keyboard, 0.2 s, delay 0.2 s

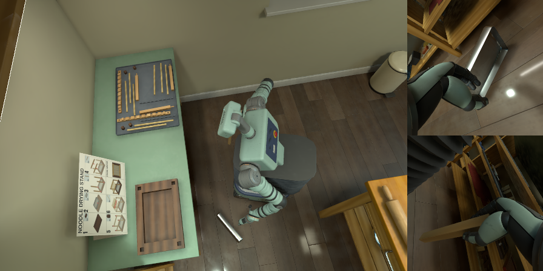R 88 1886 862, -26 96 -2, -61 -18 -78, 16, tips 12 21 104, 18 48 107, 3 52 105. L 175 2080 214, 21 98 3, 91 -21 35, 27, tips 13 -19 104, 18 -58 105, 3 -59 105. Base. Camera 2300, -6 91 41, 100 6 0

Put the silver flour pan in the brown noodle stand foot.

R> x15 L> a4 f5 k5 e10 l3 x14 thumb -1 1 1 index 0 -1 1 middle 0 1 0
